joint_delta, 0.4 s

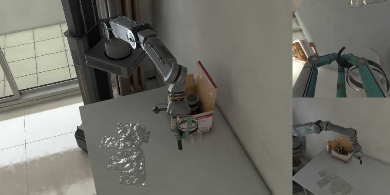R joints 35 62 34 -30 65 -138, 689 -497 228, 30 -42 -86, 8 90 -42, 7, tips 0 -18 145, 7 4 146, -8 4 146. Torso joints 469. Camera 1055 -1321 1323, -38 61 -70, 87 48 -5

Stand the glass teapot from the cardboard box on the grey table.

R474549552503325606501t500516492i479485482m519484484
